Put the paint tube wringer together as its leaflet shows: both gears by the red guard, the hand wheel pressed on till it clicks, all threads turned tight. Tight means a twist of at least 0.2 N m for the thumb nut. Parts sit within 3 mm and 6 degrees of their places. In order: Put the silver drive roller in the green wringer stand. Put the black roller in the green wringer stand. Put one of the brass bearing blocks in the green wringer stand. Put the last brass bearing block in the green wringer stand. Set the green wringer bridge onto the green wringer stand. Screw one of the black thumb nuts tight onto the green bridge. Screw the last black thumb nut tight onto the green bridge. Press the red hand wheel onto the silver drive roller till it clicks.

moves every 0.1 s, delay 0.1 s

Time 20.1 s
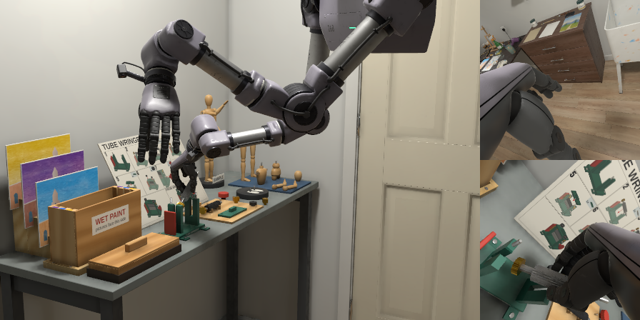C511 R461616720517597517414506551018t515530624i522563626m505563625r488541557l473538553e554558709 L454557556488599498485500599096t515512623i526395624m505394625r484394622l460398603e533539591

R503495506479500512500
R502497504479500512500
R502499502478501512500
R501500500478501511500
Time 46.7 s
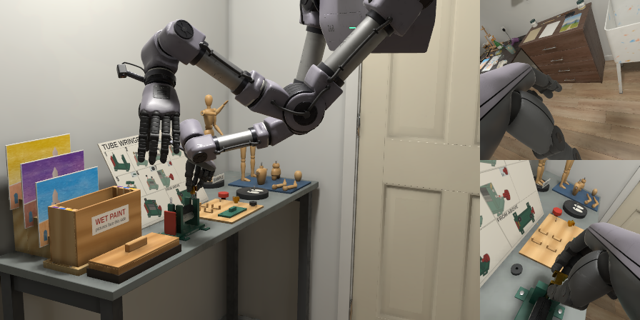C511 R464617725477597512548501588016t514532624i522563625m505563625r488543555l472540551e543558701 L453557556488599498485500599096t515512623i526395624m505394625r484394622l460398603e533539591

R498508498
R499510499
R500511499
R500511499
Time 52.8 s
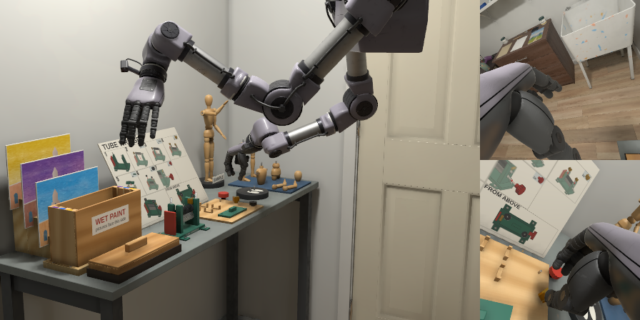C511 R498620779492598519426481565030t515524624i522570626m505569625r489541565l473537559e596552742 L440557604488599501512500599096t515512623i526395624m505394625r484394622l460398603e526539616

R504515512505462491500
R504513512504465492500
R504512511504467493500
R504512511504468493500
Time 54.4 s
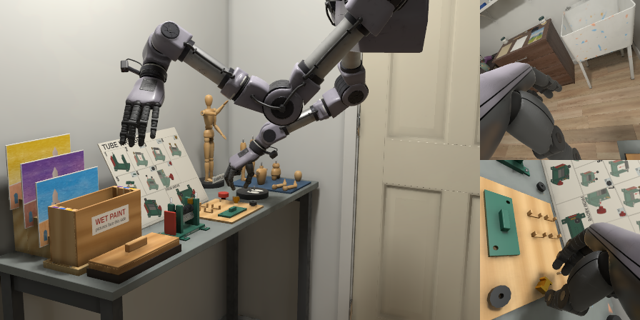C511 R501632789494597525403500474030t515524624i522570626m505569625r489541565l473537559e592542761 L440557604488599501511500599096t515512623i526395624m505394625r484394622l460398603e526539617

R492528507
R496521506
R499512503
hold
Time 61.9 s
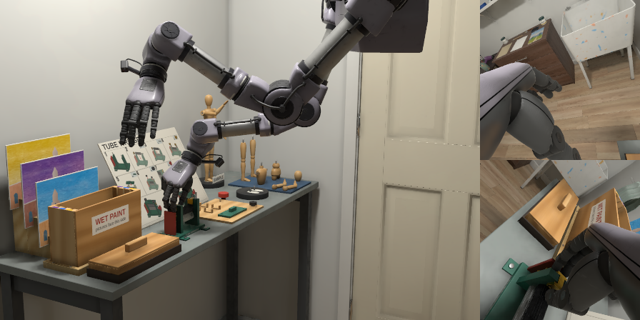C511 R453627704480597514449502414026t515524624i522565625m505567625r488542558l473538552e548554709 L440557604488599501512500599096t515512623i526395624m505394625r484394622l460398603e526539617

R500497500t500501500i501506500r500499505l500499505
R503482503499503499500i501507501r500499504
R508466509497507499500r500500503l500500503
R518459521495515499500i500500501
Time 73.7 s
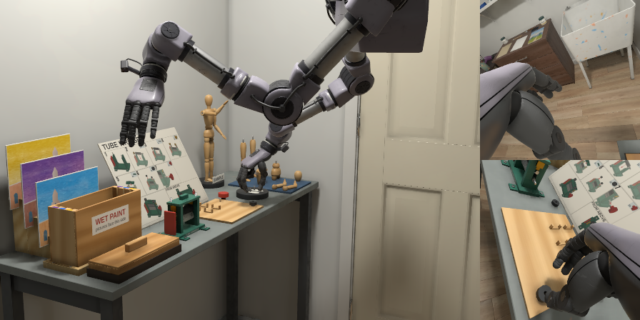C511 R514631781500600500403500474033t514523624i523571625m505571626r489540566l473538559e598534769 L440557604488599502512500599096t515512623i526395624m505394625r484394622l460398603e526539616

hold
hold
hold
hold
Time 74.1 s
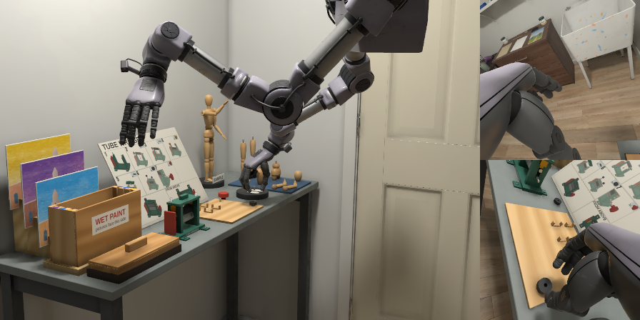C511 R516632782500600500404500472033t514523624i523571625m505571626r489540566l473538559e598533770 L440557604488599501511500599096t515512623i526395624m505394625r484394622l460398603e526539616

hold
R496515500
R493529500
R493531498
R497525500
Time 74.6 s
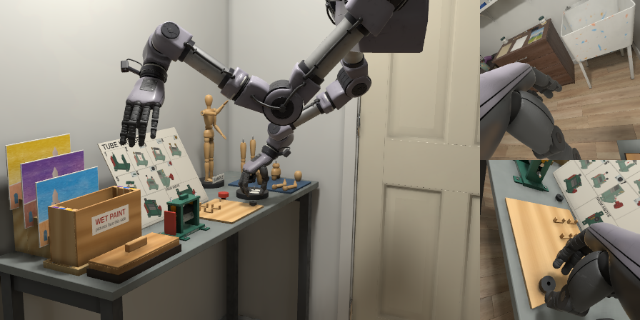C511 R514638782500600500404500472033t514523624i523571625m505571626r489540566l473538559e594538767 L440557604488599501511500599096t515512623i526395624m505394625r484394622l460398603e526539617

R500514501
R500505500
hold
hold
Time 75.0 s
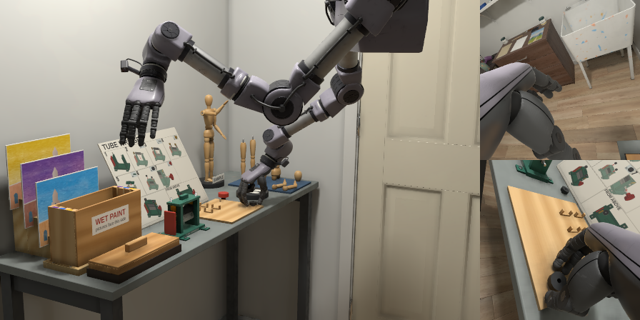C511 R513644782500600500404500472033t514523624i523571625m505571626r489540566l473538559e589542763 L440557604488599501512500599096t515512623i526395624m505394625r484394622l460398603e526539617

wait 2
Rt501503500i500496500m500496500
Rt501505500i499495500m500494500
Ri499494500m500494500
Rt500504500i499494500m500494500
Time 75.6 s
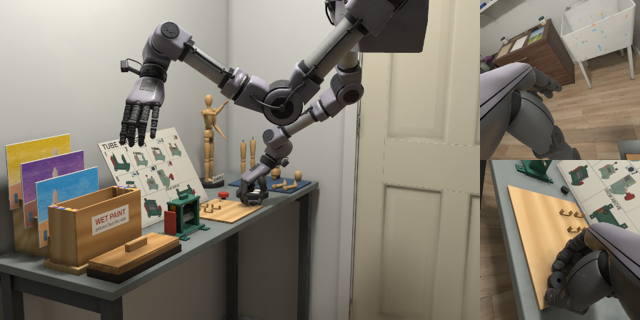C511 R513644782500600500404500472025t515526624i522567626m505566626r489540566l473538559e589542763 L440557604488599501512500599096t515512623i526395624m505394625r484394622l460398603e526539617

Rt500503500i499494500m500494500
Rt500499500i499494500m500499499
Rt500504499i500498499m500497498
Rt501513497i500496498m500494497r500501498l500500498
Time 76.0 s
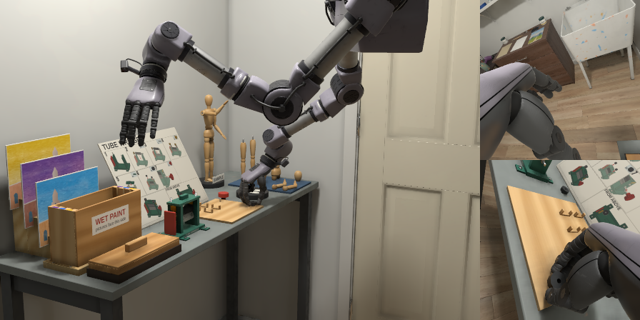C511 R513644782500600500404500472021t515526625i522562626m505563626r489540566l473538559e589542763 L440557604488599501511500599096t515512623i526395624m505394625r484394622l460398603e526539616

Rt501517496i500495498m500493498r500500497
Rt501515496r500500497l500500497
R500495498500498500500i499493498m500492497r500500497
R501487494500495500500r500500497l500500498
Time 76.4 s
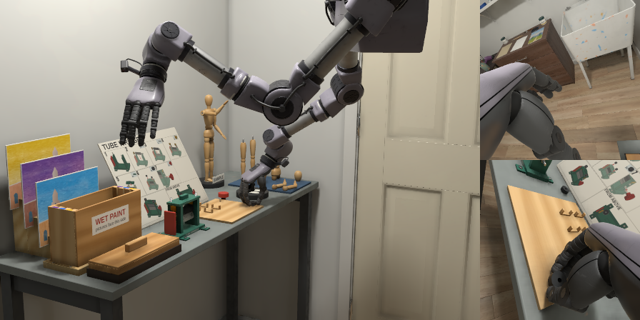C511 R513644782500600500404500472018t515529624i522562625m505563626r489540563l473538556e589542763 L440557604488599501511500599096t515512623i526395624m505394625r484394622l460398603e526539617

R505482486500488500500r500500497l500500498
R509482474500479500500
R509488474500479500500t502515495i499492497m500491496r500501497l500501498
R505494485t502517495i499491497m500490496l500501498
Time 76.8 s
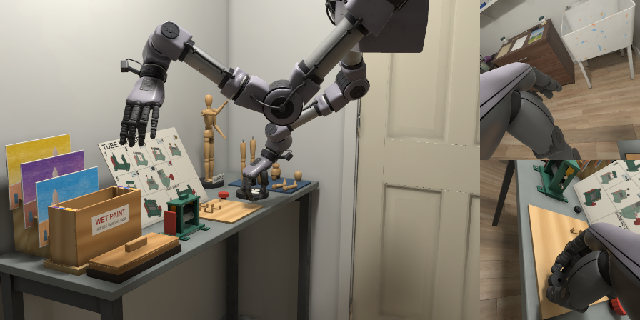C511 R516637774500600500412500452018t515529624i522562625m505563626r489540559l473538554e594538766 L440557604488599501512500599096t515512623i526395624m505394625r484394622l460398603e526539617

R501498496499497500500t502519494m500489496r500501498l500501498
R500500500t502513496i500494498m500492497r500501498l500501498
hold
Rr500501499l500501499
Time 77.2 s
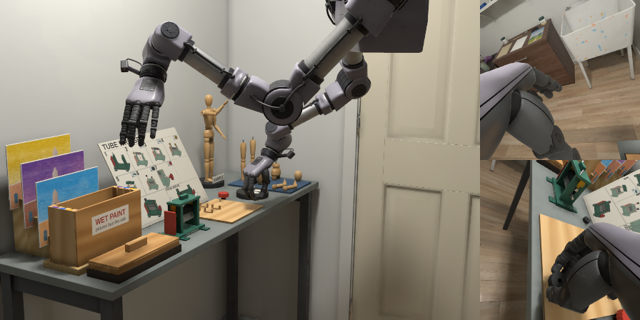C511 R516637772500600500415500447018t515529624i522562625m505562626r488542556l472539552e595537767 L440557604488599501511500599096t515512623i526395624m505394625r484394622l460398603e526539617

B501501505
B504505518
B507510536
B510515552
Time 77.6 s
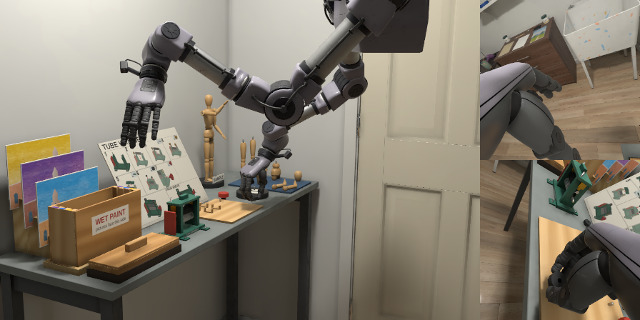C511 R512637769500600500417500444018t515529624i522562625m505562626r488542556l472540551e592537766 L441557598488599501508500600096t515512623i526395624m505394625r484394622l460398603e526539615

R499500498 B511517560
B511518562
B510516555
B508512542
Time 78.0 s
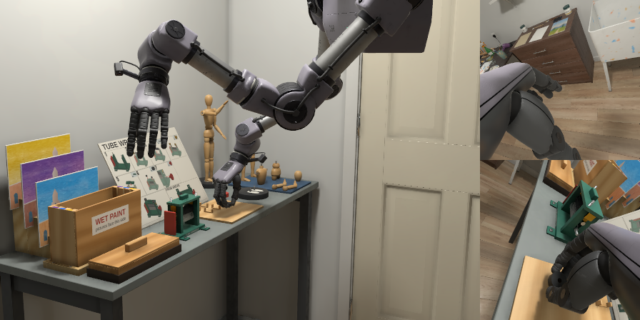C511 R489637746500600500428500431018t515529624i522562625m505562626r488542556l472540551e570537758 L448557566488599499491500600096t515512623i526395624m505394625r484394622l460398603e529539598

B504506523
hold
hold
hold
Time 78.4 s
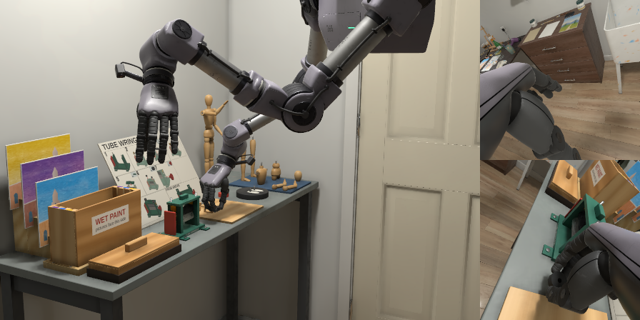C511 R483637738500600500432500427018t515529624i522562625m505562626r488542556l472540551e560537753 L453557556488599499485500599096t515512623i526395624m505394625r484394622l460398603e532539590

hold
hold
hold
R497475503503489500500
R492450504506477500500
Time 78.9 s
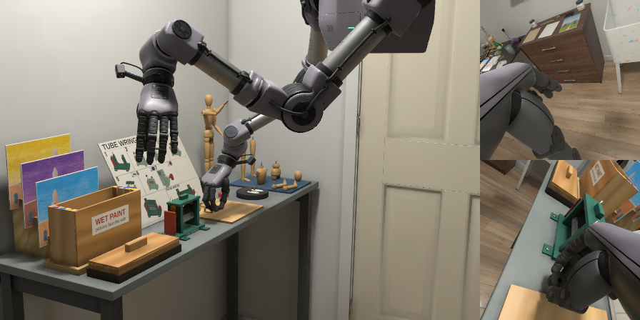C511 R483637738500600500432500427018t515529624i522562625m505562626r488542556l472540551e560537753 L453557556488599498485500599096t515512623i526395624m505394625r484394622l460398603e532539590

R485440502507467499500t501515496
R479448493506463499500t501517495i499493498m500491496
R470465482503461498500t501519494i499492497m500490496
R463479473501458497500t501520494i499491497
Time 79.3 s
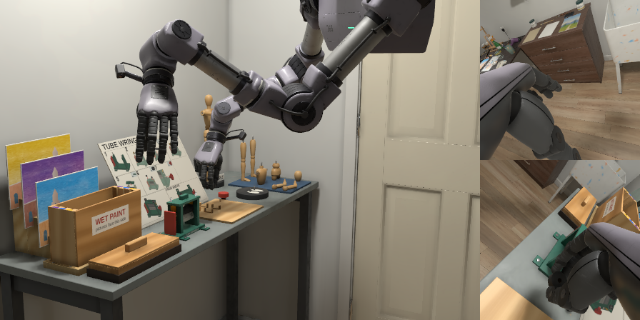C511 R478616739499600509466508406018t515529624i522562625m505562625r488542556l472540551e553525764 L452557556488599498485500599096t515512623i526395624m505394625r484394622l460398603e532539590

R458492466499459497500
R456497463499458497500t502520494
R457500458498457496500
R463502454498459496500
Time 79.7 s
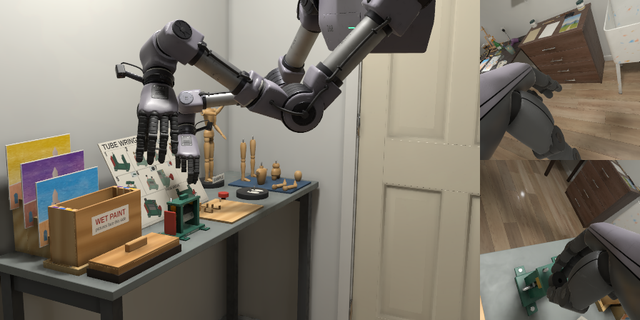C511 R461611727496600507525508404018t514529624i522561625m505563626r488542556l472540551e530541742 L453557556488599498485500599096t515512623i526395624m505394625r484394622l460398603e532539591

R475509454497465496500
R487514460496474496500
R496511475498484497500
R499504489
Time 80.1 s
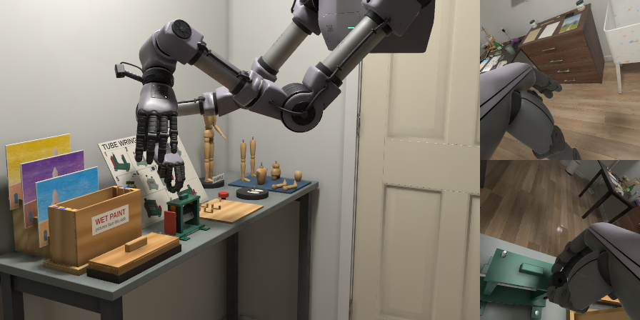C511 R450615709499600500568501427018t514529624i522561625m505563626r488542556l472540551e504539712 L452557556488599498485500599096t515512623i526395624m505394625r484394622l460398603e532539590

hold
R500500500
Rt504519494m500489495
hold
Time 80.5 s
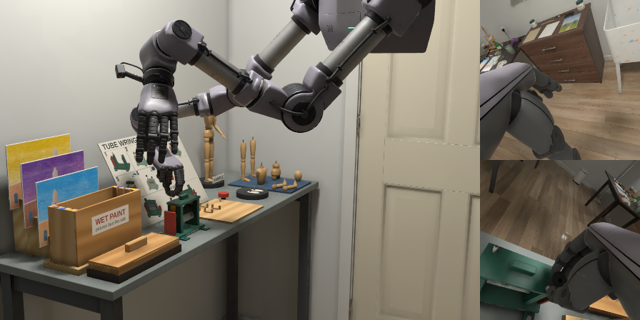C511 R450616706500600500572500431018t514529624i522561625m505563626r488542556l472540551e502538709 L453557556488599498485500599096t515512623i526395624m505394625r484394622l460398603e532539590

hold
Rt501514496i500495498m500492497r500501500
hold
R500500501
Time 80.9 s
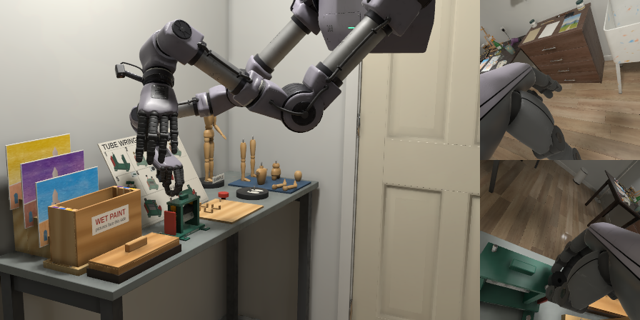C511 R450615706500600500572500431018t516529624i522562625m505562625r488543556l472540551e502538708 L453557556488599498485500599096t515512623i526395624m505394625r484394622l460398603e532539590

Ri500494499
hold
hold
R500501501
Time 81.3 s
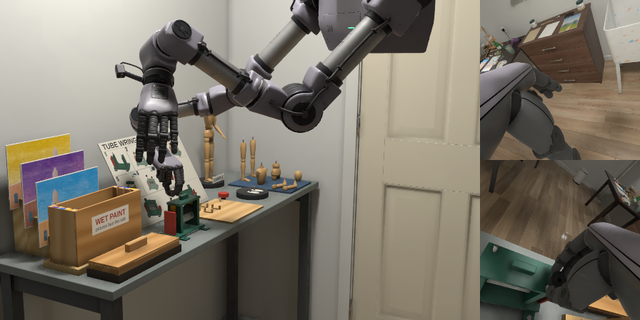C511 R450615706500600500572500431018t516529624i522562625m505563626r488543556l472540551e502538709 L453557556488599498485500599096t515512623i526395624m505394625r484394622l460398603e532539590

R500503502
R499505502
R499506501
R500504500
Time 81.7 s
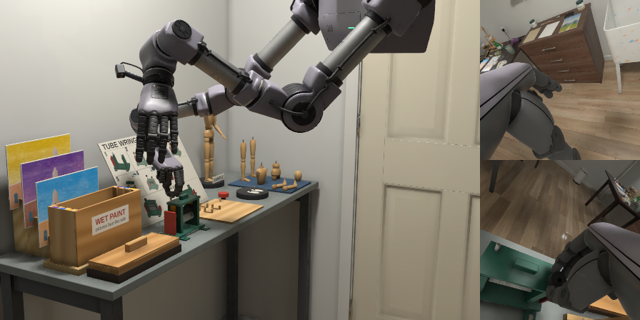C511 R450617707500600500572500431018t516529624i522562625m505563626r488543556l472540551e501537708 L453557556488599498485500599096t515512623i526395624m505394625r484394622l460398603e532539590

hold
hold
hold
R500502500
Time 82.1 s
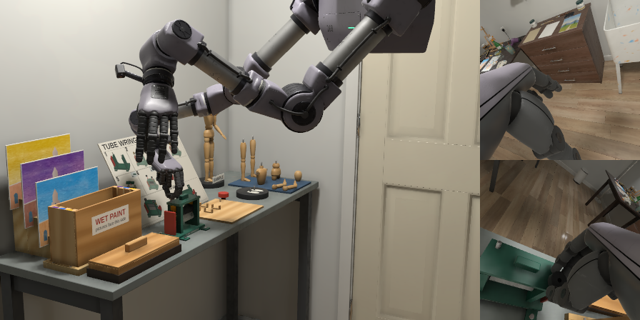C511 R450618707500600500572500431018t516529624i522562625m505563626r488543556l472540551e500536708 L453557556488599498485500599096t515512623i526395624m505394625r484394622l460398603e532539590

R500504500
R500504500500502500500
R500503500500508500500
R500502500500525500500
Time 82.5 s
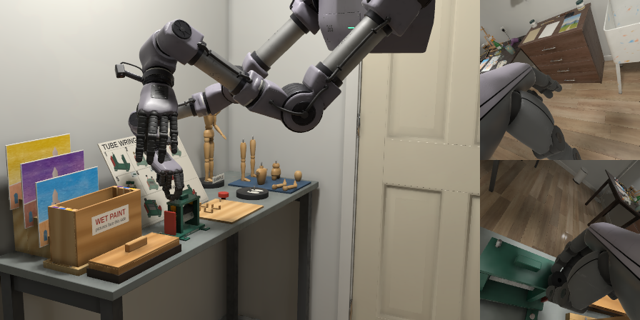C511 R450619707500600500572500430018t515529624i522562625m505563626r488543556l472540551e499535707 L452557556488599498485500599096t515512623i526395624m505394625r484394622l460398603e532539590

R500501500500542500500i500493498
R501501500500552500500t501516495i499492497m500490496
R500501499500558501500t502518495i499491497
R500501499500559501500t502519494m500489495
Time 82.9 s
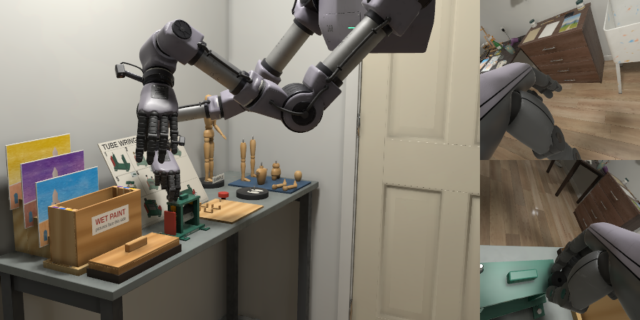C511 R450619707501600501528501404018t515529624i522562625m505563626r488543556l472540551e513543719 L453557556488599498485500599096t515512623i526395624m505394625r484394622l460398603e532539590

R500500499499558501500m500489496
R500501499499558501500
R500501499499558501500
R499500500500558501500
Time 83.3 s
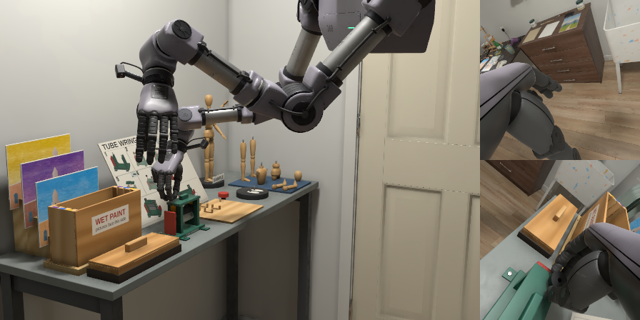C511 R449619706502600500447501415018t515529624i522561625m505563626r488543556l472540551e537550730 L453557556488599499485500599096t515512623i526395624m505394625r484394622l460398603e532539590

R499500500500558501500
R499501500501556501500
R499501500501555501500
R499500500502558500500
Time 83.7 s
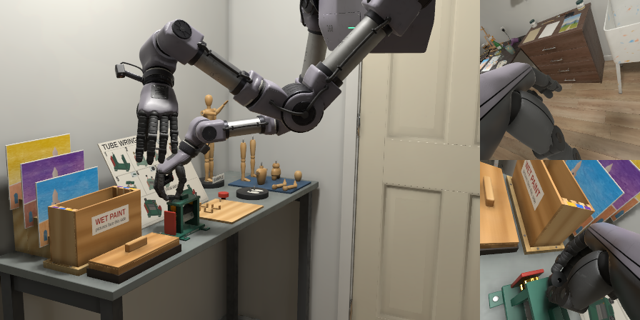C511 R449619706501600499402501481018t515529624i522561625m505562626r488543556l472540551e551556719 L453557556488599498485500599096t515512623i526395624m505394625r484394622l460398603e532539590

R499500501502558500500
R499501501502559500500
R499500501501559500500
R499500501501560500500
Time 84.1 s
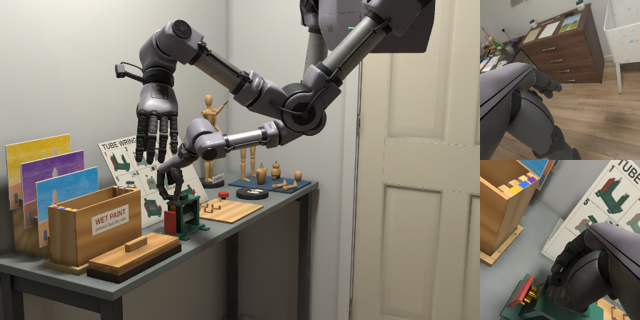C511 R448619706501600499419501559018t515529624i522561625m505562626r488543556l472540551e549559701 L453557556488599498485500599096t515512623i526395624m505394625r484394622l460398603e532539590

R500500501502558500500
R500500501501559499500
R500500501501559499500
R500500501501559499500
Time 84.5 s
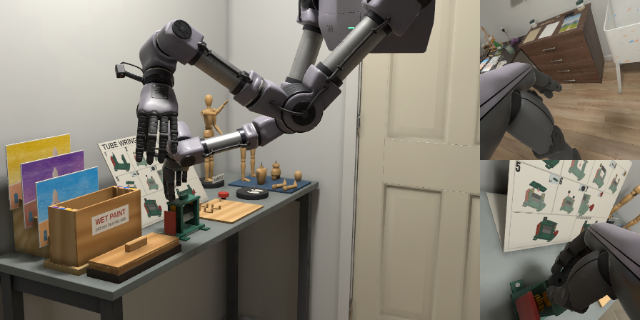C511 R448619706499600499491501600017t515529624i522561625m505562626r488543556l472540551e531555689 L452557556488599498485500599096t515512623i526395624m505394625r484394622l460398603e532539590

R501500501500560499500
R501500501500560499500
R502500500500558498500
R502500500500539499500
